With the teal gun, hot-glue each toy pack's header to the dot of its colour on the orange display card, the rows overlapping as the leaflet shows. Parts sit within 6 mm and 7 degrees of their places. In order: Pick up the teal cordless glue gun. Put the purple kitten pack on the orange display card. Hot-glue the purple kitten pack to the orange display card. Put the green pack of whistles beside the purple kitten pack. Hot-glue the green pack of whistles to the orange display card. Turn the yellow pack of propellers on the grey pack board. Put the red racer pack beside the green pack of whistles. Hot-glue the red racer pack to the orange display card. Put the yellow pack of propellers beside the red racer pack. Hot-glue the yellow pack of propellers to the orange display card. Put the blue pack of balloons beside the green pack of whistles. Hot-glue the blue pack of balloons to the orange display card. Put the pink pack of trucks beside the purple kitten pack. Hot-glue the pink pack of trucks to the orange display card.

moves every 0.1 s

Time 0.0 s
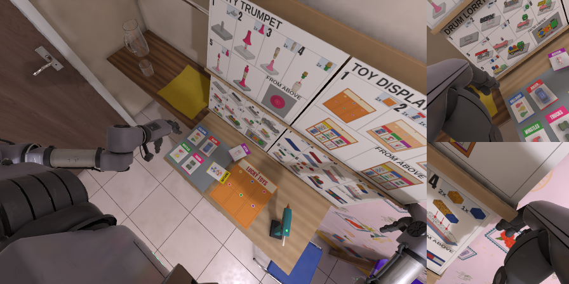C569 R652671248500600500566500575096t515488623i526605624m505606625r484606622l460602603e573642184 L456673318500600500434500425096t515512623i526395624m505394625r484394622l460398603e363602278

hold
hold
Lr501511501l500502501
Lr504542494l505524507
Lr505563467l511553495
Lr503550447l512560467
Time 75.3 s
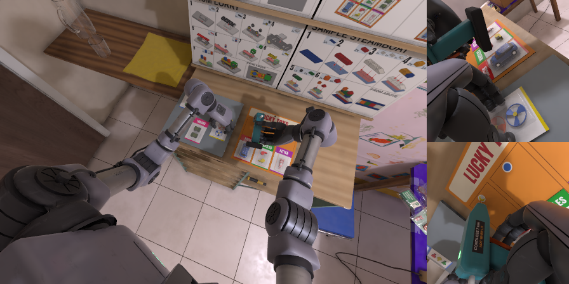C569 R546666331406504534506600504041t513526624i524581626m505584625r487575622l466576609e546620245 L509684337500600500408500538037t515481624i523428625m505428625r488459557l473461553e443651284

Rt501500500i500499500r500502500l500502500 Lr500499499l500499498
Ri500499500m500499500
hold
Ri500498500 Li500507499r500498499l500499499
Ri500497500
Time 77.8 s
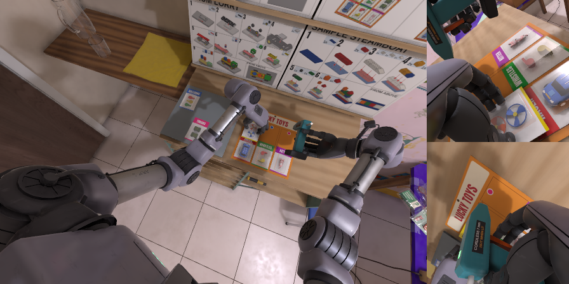C569 R582654317411504546506600503046t513525624i524585626m505586626r486579622l465580609e565622235 L545683336500600499407501537037t515481624i523428625m505429625r488457556l472460550e478642283

L499507500500501500500
R500500500 L499509499
L500507500
L500504500
hold
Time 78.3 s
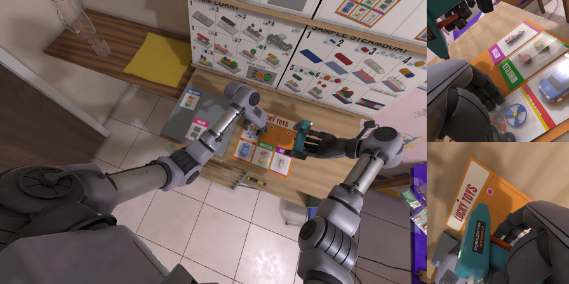C569 R582654317411504546506600503046t513525624i524585626m505586626r486579622l465580609e565622235 L544686335500600498408501538037t515481624i523428625m505429625r488457556l472460550e477642283

hold
Lt501489498i500505499m500506498
Lt500496500i500502500m500502500
Lt500501500i500499500m500499500
hold
Li500499500m500499500
Lt500501500i500499500m500499500
Lt500503500i500497500m500497500
Lt500505500i501494500m500494500r500501503l500501502
Lt500503500r500503506l501502505
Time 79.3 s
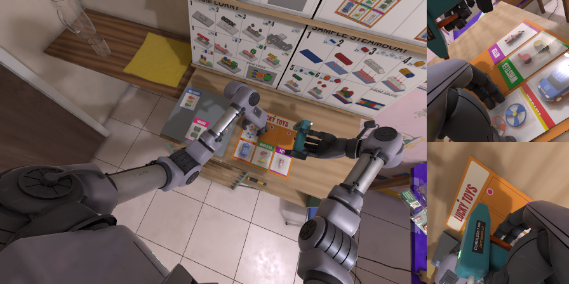C569 R582654317411504546506600503046t513525624i524585626m505586626r486579622l465580609e565622235 L544686335500600499408501538048t515486624i523422626m505422626r488457557l472460552e477642283

Lt500501500i500497500r500503506l501502506
Lt500499500r500502506l500502505
Lr500500505l500501504
L501499500r500500503
L501498500
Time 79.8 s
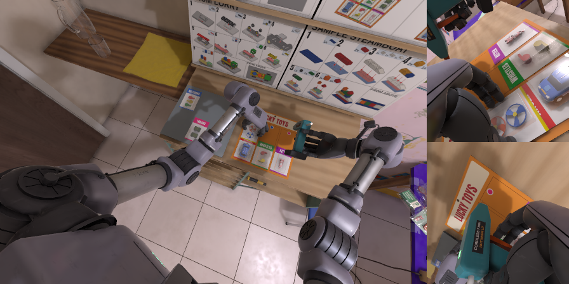C569 R582654317411504546506600503046t513525624i524585626m505586626r486579622l465580609e565622235 L544686335500600499408501538050t515486624i523421626m505421626r489460565l473463559e477642283

R499499501 L500496500m500501500r500500501l500500501
R492499504 L499489501
R484500507499501500500 L498481502
R475500510499502501500 L491474505
R470500512 L482473510
